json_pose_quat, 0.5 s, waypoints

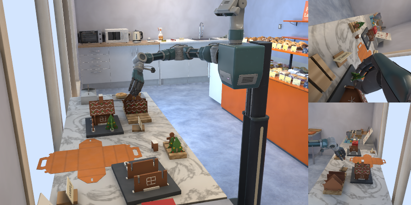R 559 -234 181, 45 8 -89, -15 99 1, 18, tips 14 30 125, 21 64 126, 4 63 125, -13 64 121, -28 66 110. Base. Camera 786 1421 630, -19 -94 -29, -98 21 -2
{"arm": {"position": [0.559, -0.234, 0.181], "rotation": [0.233, -0.072, 0.969, 0.024], "gripper": 0.018, "thumb": [0.014, 0.030, 0.125], "index": [0.021, 0.064, 0.126], "middle": [0.004, 0.063, 0.125], "ring": [-0.013, 0.064, 0.121], "little": [-0.028, 0.066, 0.110]}, "base": [0.000, 0.000, 0.000]}

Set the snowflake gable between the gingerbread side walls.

{"arm": {"position": [0.551, -0.424, 0.179], "rotation": [0.229, -0.028, 0.972, 0.047], "thumb": [0.015, 0.030, 0.125], "little": [-0.027, 0.066, 0.110]}}
